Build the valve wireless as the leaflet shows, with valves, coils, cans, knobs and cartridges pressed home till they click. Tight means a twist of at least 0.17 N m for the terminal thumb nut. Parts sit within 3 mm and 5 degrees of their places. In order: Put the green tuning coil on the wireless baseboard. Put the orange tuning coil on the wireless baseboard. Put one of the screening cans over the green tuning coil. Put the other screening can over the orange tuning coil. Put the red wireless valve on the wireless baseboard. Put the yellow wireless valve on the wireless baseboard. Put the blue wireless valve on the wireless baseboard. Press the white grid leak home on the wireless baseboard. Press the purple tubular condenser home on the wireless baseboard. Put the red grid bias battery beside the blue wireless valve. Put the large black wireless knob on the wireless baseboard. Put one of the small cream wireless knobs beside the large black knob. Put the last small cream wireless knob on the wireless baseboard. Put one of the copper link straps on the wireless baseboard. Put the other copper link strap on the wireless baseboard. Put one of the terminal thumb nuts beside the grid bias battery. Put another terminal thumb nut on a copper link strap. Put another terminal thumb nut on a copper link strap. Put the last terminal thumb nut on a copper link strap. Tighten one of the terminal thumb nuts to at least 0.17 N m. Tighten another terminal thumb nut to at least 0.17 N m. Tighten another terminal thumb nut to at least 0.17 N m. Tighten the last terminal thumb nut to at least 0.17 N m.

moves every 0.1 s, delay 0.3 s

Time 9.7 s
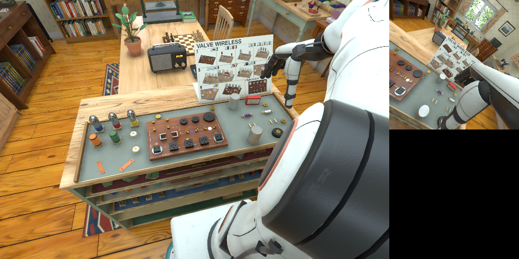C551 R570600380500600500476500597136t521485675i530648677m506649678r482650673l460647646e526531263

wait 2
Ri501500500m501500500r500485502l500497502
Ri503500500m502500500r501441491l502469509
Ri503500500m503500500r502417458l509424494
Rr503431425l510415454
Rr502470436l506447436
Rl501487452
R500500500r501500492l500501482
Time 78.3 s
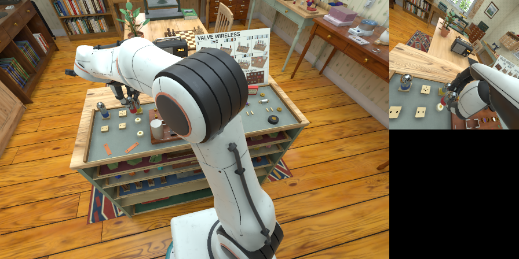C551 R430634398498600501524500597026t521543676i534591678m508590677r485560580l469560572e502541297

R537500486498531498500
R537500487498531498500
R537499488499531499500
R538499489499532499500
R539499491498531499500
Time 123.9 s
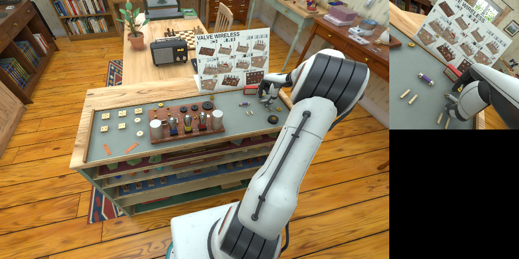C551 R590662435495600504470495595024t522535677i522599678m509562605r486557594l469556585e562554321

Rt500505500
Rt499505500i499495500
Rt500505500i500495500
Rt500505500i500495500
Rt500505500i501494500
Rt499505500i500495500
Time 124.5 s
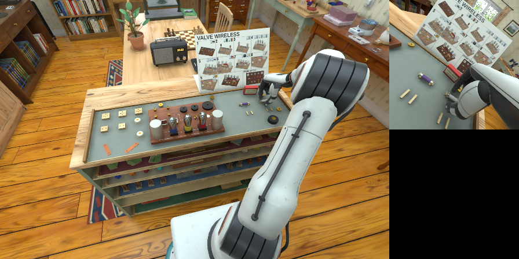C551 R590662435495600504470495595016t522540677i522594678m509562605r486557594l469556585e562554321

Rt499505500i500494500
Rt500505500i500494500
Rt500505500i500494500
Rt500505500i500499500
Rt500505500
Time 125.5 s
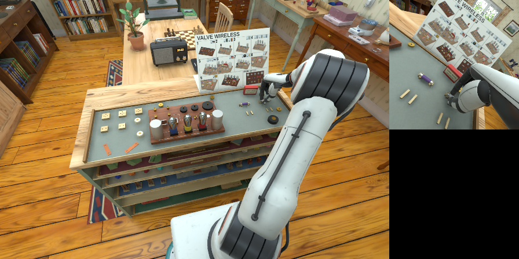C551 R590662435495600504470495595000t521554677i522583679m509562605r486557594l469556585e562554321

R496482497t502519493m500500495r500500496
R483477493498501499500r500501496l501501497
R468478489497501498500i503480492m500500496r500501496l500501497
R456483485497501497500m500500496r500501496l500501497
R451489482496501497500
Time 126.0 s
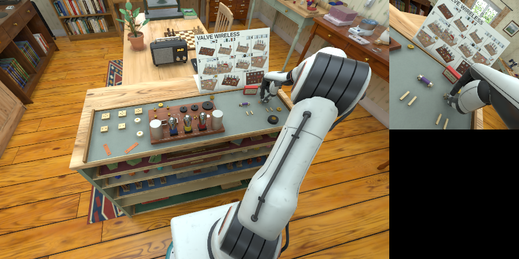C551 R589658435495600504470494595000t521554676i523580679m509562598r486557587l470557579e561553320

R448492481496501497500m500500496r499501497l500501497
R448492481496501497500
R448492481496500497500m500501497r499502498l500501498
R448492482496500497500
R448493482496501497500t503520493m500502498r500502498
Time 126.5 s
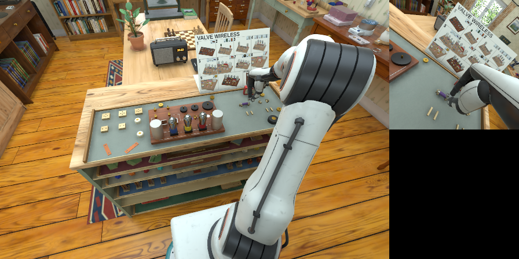C551 R567651426500600499473501596000t521554676i523580678m509562592r486558582l470559574e547542309

R449493481496501498500
R449493481495501498500
R450493482495501498500
R450494483496501498500
R456497484497501498500
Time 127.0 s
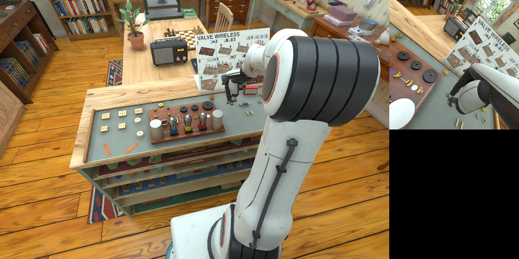C551 R539647416506600492475509596000t521554676i523580678m509564589r486561580l469560572e536535297

R470504488497501499500
R485513491
R495519493499500500500
R500519493
R501512495
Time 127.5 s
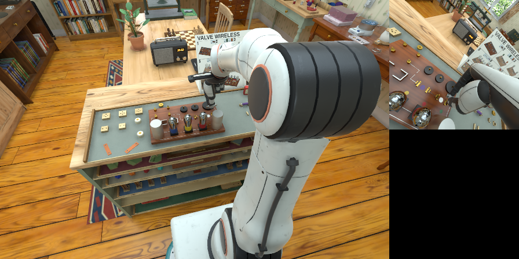C551 R516645407511598486478516596000t521554676i523580678m509564589r486561579l469560572e530533291

R501504498500500501500
R501501499
R501501499
hold
hold
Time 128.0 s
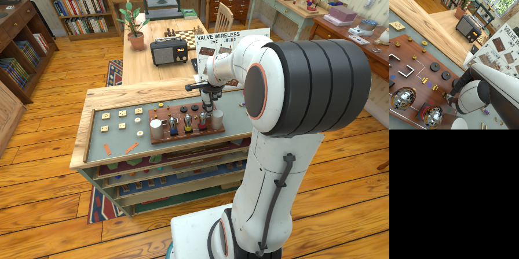C551 R514653404511598485478517596000t521554676i523580678m509564589r486561579l469560572e529534293

R501500499
hold
hold
Rt504520493
hold
hold
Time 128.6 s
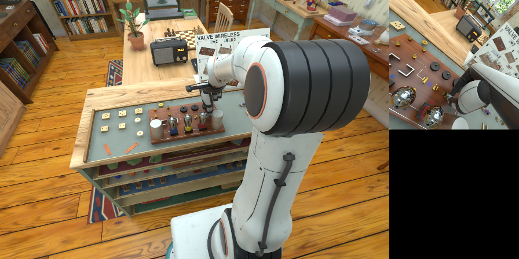C551 R514654404511598485478517596000t521554676i523580678m509564589r486561579l469560572e529534293

hold
hold
hold
R501499500
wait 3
R501499500500500502500
R501499501499501504500
R501499501499501505500
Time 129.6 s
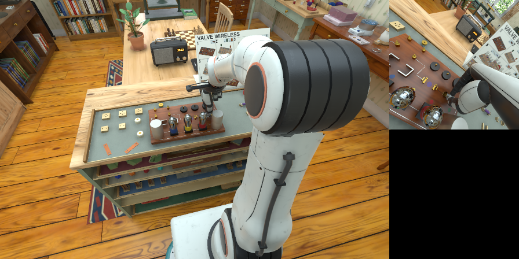C551 R515654404511598485478517596000t521554676i523580678m509564589r486561579l469560572e529534293

R501500501500500504500
R501501500500500502500
R501502499
R501502500
R503501500
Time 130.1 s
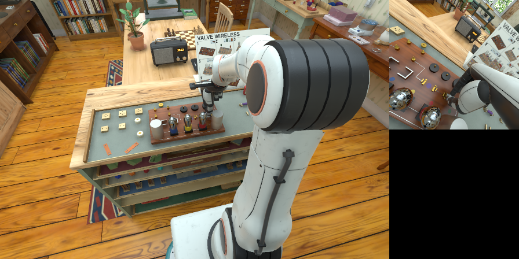C551 R515654405504599484477517596000t521554676i523580678m509564589r486561579l469560572e530534294

R503500500
R503501500
R502502499
R501503499
hold
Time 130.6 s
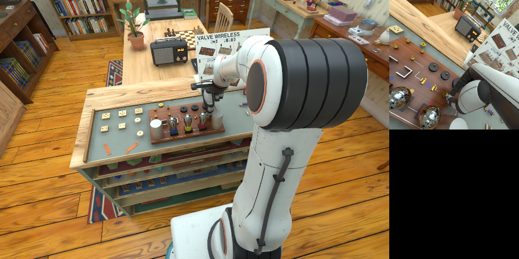C551 R515655405504599483477517596000t522553676i523579678m509564589r486561579l469560572e530535295

R500503499t503515495i502486495
Rt501505499i501495499
Rt500499500i500501500
Ri500501500
Rt500499500i500502500
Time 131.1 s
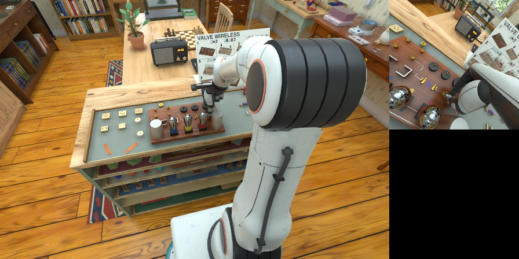C551 R515656405504599484477517596000t522553677i523579678m509564589r486561579l469560572e530535295

Rt500498500i500502500
Rt500496500i499505500m500499502r500499502l500499502
Rt500496499i499505499m500500503r500496504l500500504
Rt500498500i499505500m500498510r500498508l500498505
R500500500i499504500m499499506r500499506l501497508
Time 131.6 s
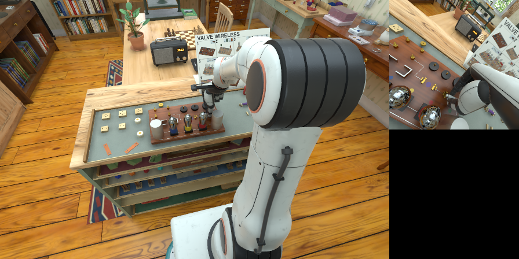C551 R515656405504599483477517596002t522550677i523582678m509564589r486561579l469560572e530535295

R500499500i499503500m499499509r500500504
R499496498m499500508r500500503l501500503
R499492497i499502501r500500503l501500502
R500492498i500498501r500500503l501500502
R500495499i501497500m500500502r500500503
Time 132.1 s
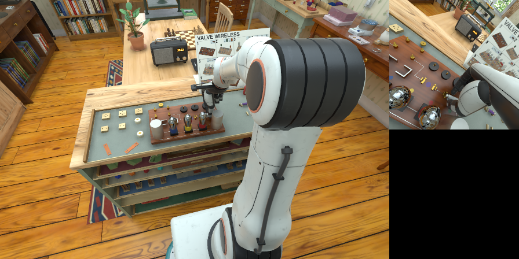C551 R515656405504599483477517596006t522547677i522587678m509562600r486558588l469556582e530535296

Rr500500503l500499502
Rl500499501
Ri499500500
hold
hold
R501501499501500498500
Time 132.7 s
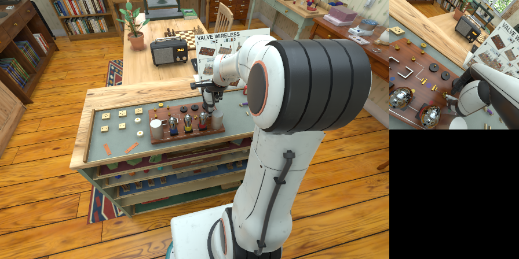C551 R515654405504599483477517596006t522547677i522586678m509562606r486557593l470555585e530534294

R500502499502499496500
R500502499502498495500
R500503499502498495500
R500503499503498495500
R500502499503499494500
R500502499503499494500
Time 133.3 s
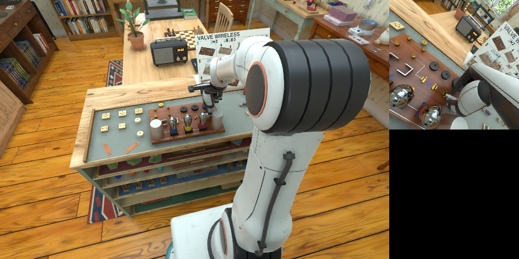C551 R515655405510598486477516596006t522547677i522586678m509562606r486557593l470555585e530534293

R499503499502498495500
hold
hold
R501501499500500500500
Rt500506499i501496500
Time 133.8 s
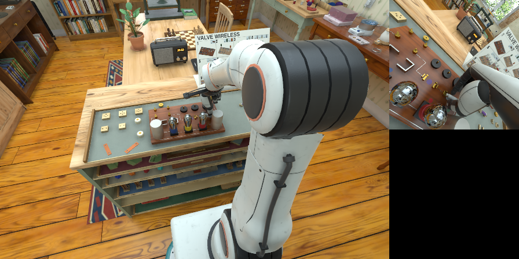C551 R515656405520598491475514596005t522547677i522585678m509562606r486557593l470555585e529534292

hold
Rt500505500i501496500
Rt500499500i500496500
Rt500502499i500497499
Rt500510497i501491497m500500497r500500497l501501497
Rt502518494i503485494m500499495r500500496l501501496
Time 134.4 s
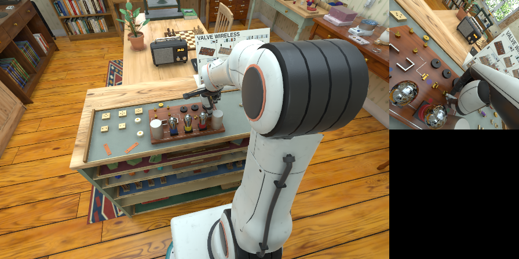C551 R515656405520598491475513596000t522551677i523582678m509562606r486557593l470555585e529534292

Rt502520493i503483493r500500496
R501499499i503482493m500500495r500500496l501501496
R500497499m500500495r500500496
R500496499t501515495i502485495r500501496l501501497
R499495499499501502500t501509497i501491497m500500496r500501496l500501497
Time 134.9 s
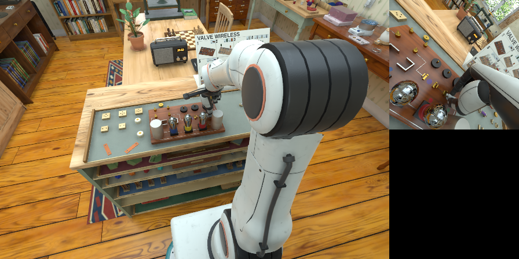C551 R516656405520598491475514596000t522553676i523580677m509561601r486557589l470556581e529534292

R499495499497502505500t501507498i501493498m500500496r499501496l500500497
R498496499496503507500m500500496r499501496l500501497
R498497498496503506500m500500496r499501497l500501497
R498497498t501508498i501491497m500501496
Rt501507498i501492497r500502498l500501498
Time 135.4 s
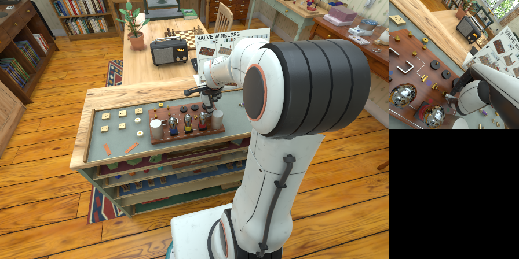C551 R515655405515598488477515596000t521553676i523581678m509562594r486558583l470558575e529534292

R500499499500500501500m500502498
Rr500502499
R501499499
hold
hold
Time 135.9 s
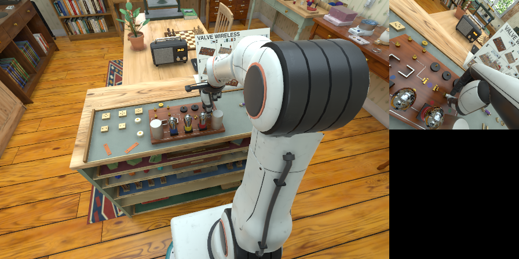C551 R514654404510598485478517596000t522553676i523580678m509564590r486560580l469560572e529534293

R500500499500502500500
R499502500500504500500
R499502499
R499501499i501493498
R499501499
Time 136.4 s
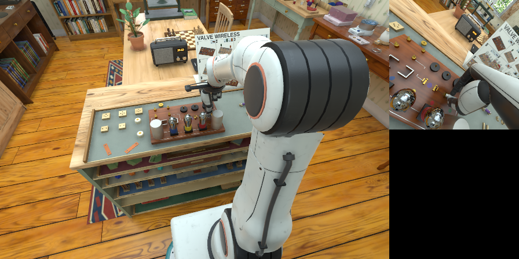C551 R514654404510598485480517596000t522552676i523580678m509564589r486561579l469560572e529534293

R499502499
R500502499
R500502499t502509497i502490497
R500503499t502511497i502488496
R500503499t502513496i502487495
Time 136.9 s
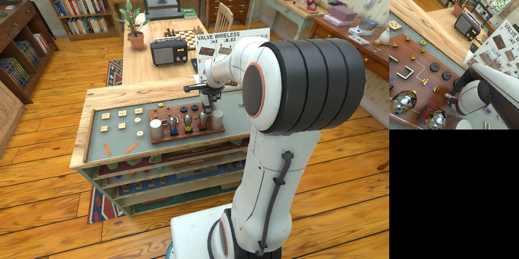C551 R513655404510598485481517597000t521553676i523580678m509564589r486561579l469560572e529534294

R500503499t503515495i502485494
Rt504517494i503483494
Rt504518494i503483494
hold
hold
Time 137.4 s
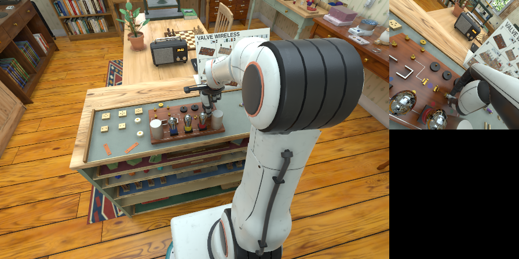C551 R513656404510598485481517597000t520553676i523579677m509564589r486561579l469560572e529534294

Rt502509497i501491497
R500501499t500500499i500500501
R502496499t500499500i500501500
R505492499t500499500i500501499
R504492500t500498500i500502499
R502494500
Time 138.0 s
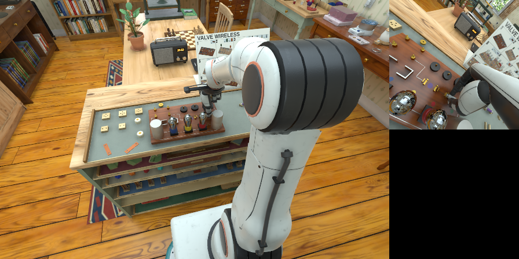C551 R513656404510598484481517597000t520552676i523580678m509564589r486561579l469560572e529534294

Rm500500501r500500501l500500501
Rt500498501i499502501m500501505r500499502l500499502
Rt501498501i499502501m500498509r500497509l501497507
Ri499502500m500495508r500498506l501498505
Rt501502500i500497500m499498511r500498511l501497510
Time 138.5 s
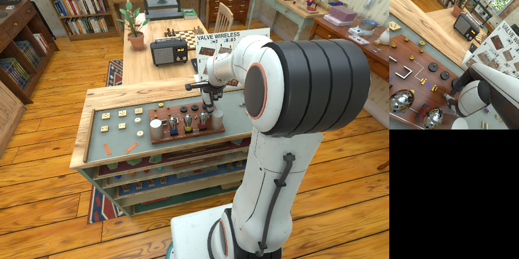C551 R515653404510598484481517597002t520550676i523583677m509564590r486561580l468560573e529534293

Rt500505500i500495500
Rl501499505
Rt500504500i501494500
Rt500504500i501494500
Rt500504500i501494500
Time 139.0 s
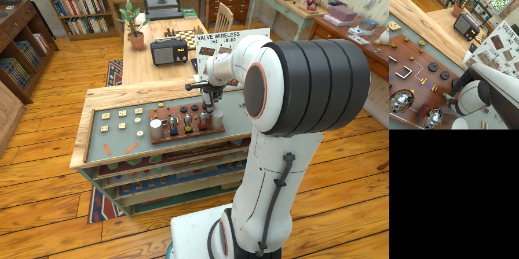C551 R515653404510598484481517597000t521551676i523581678m508562605r486557593l469555584e529534293

R501500499t500504500
R501503499t500504500
R500507499t501505499i501494498
R500510499t501507497i501492497m501500495r500500496l501500496
R500512497t501504498i501494498
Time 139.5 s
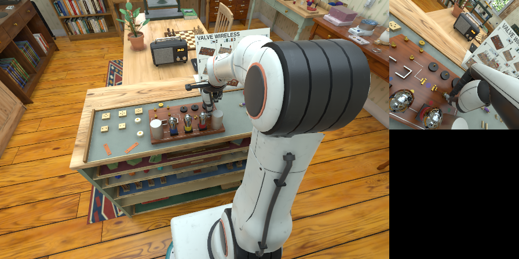C551 R515654404510598485481517597000t521556677i523575679m508562605r486557594l470555585e529534293

R501512496t500507498i501492498m500500495r500500496
R501510496r500501498l500501498
R501506495m500499500l500501499
R501501495m500500501
R501498496t501508498l500500501
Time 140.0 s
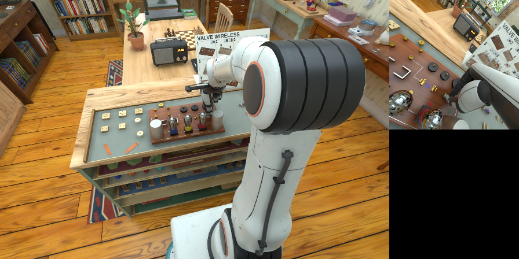C551 R515655406510598486481516597000t521555677i524572678m509562600r486557590l470555581e529534294

R501496497
Ri501493498r500500501
hold
R500499499
hold
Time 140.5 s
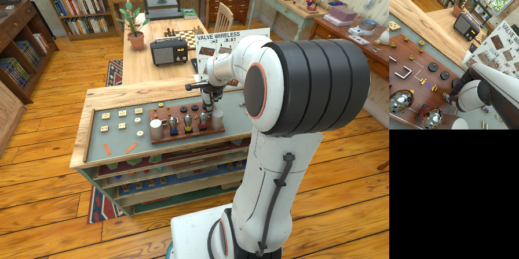C551 R515653404510598485481517597000t521557677i523573679m509562600r486558589l470556581e529534293

Rt501508498i501493498
Rt501508497i501492497r499500499
Rm500500499l501500499
Rt501504499i501497499m500500496r500501496l501501497
R500498500
R500492503t501503499
R499485506l500500499
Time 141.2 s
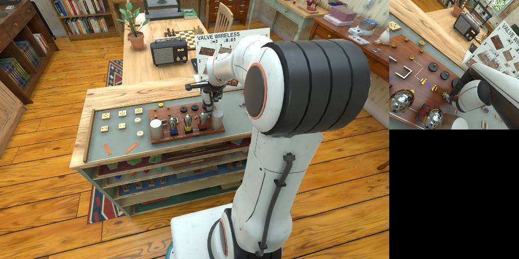C551 R515653404510598484481517597000t521557676i523573678m509562600r486558589l470556580e529534293

R500478508
R504476508501500501500t500503499i500497499
R516479509503500501500t500497499i500504500m500500502r500500502l501499502
R530486511504500502500t500485500i498519502m500500506r500500503l500499502
R540495514504500503500t500478500i498525501m500500508r499501505l500500504
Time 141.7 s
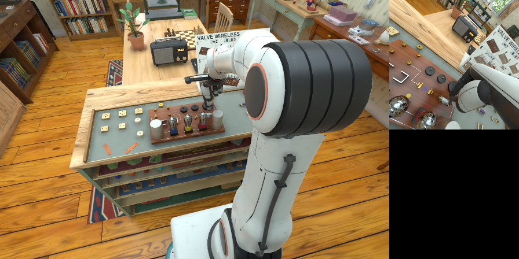C551 R515646407510598485481517597000t521556677i524574679m509562597r486559586l470557578e529534292

R546504516505499503500i498521500m500500503r499501504l500500504
R547509517505499502500i499509498m500500503r500500503
R548511517505500502500r500499502l500500502
R547512517506500502500l501499502
R547512517506500503500r500499502
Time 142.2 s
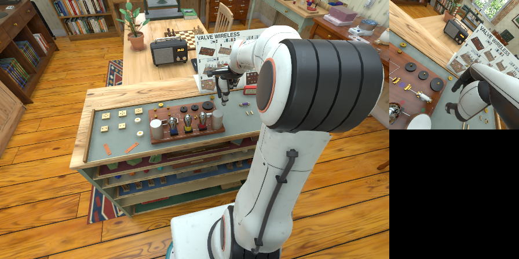C551 R533643416505600492479509597023t521535676i522599679m509562603r486559591l469556583e533534294

R546512516506500503500
R542514514506500502500t500501500r500499501
R530515510504500501500
R517514506503500501500
R506510502
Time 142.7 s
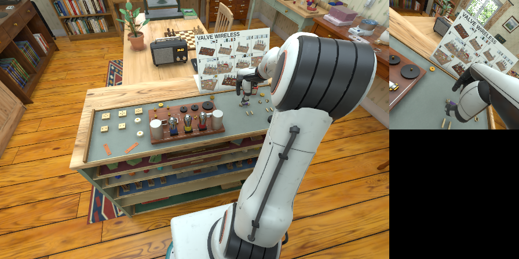C551 R558650426500600501479499598025t521534676i522599678m509562605r486558594l470555585e542539304

R501505499
hold
R499500499
hold
hold
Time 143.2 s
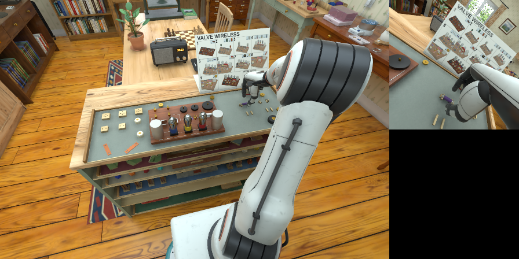C551 R565656429498600505478495598024t521535676i522599678m509562605r486557594l470555585e547542310

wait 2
R499505500
R499512500
R500515500
R500513500
R500508499
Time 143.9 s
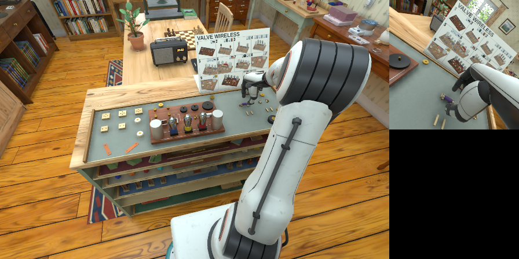C551 R565658429498600505479495598024t521535676i522599678m509562605r486557594l470555585e547542311

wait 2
Rt500501500i500499500
Rt500503500i500497500
hold
Rt500503500i499496500
Rt500504500i499496500
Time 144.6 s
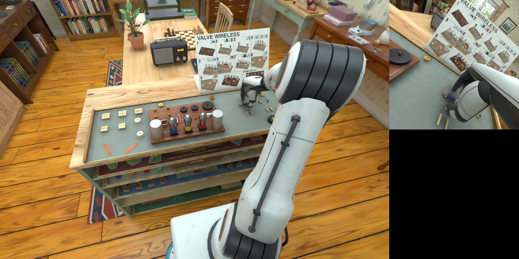C551 R565662430498600505479495598024t521535676i522599678m509562605r486557594l470555585e548544313

Ri500496500
Rt500504500i500496500
Rt500504500i500496500
Rt500505500i500496500
Rt500505500i501495500
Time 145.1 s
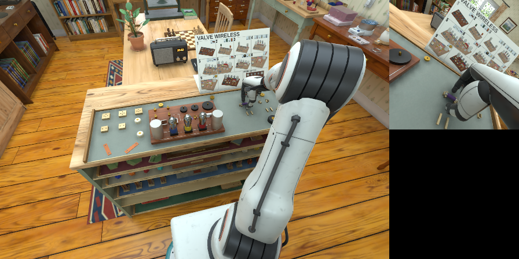C551 R565662429499600504479495598019t521537677i522594678m509562605r486557594l470555585e548544313

Rt500506500i501495500
Rt500506500i501495500
Rt500506500i500495500
Rt500507499i500495500
Rt500507499i500495500
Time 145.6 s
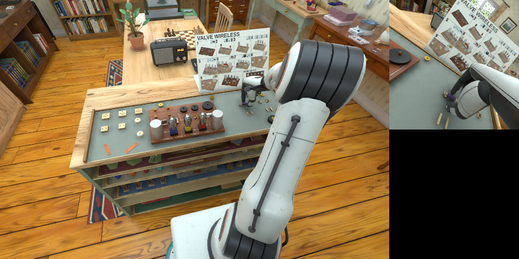C551 R565662429499600504479495598012t521541677i523587678m509562605r486557594l470555585e548544313

Rt500507499i500495500
Rt500505500i500501500
Rt500504500i500501499
Rt500502499i501495498
Rt501509497i502486496m500500497r500500497l500501497
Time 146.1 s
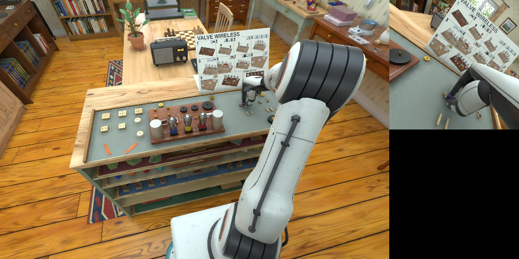C551 R565662430498600505479495598001t521549677i523581679m509562605r486557594l470555585e548544313

Rt501516495i503480494m500499495r500500496l501500496
Rt502518494i504478493r500500496l501501496
R500499498t502518494m500500495r500500496l501501496
R499492498m500500495r500500496l501501496
R496484497m500500496r500501496
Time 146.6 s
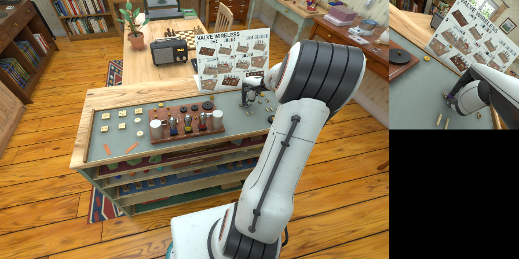C551 R565662430498600505479495598000t522551676i523579678m509561602r486557591l470556582e548544313

R485478493498500500500i502479492m500500496r500501496l500501497
R472477489496500500500t502518494m500500496r500501496l500501497
R462482486495500501500m500500496r500501496l500501497
R455487483495500501500t503518494i502480492m500501496r499501497l500501497
R451490482494500501500
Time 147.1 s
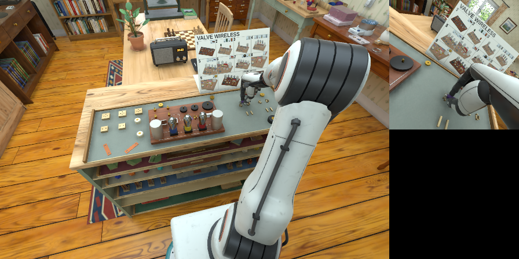C551 R560656428498600503479497598000t521551676i524578679m509562595r486558584l470558576e546542310

R452491483494499501500m500502498r499502498l500501498
R452492483494499501500
R452492482495500501500
R452491482495500501500
R452492482494500502500
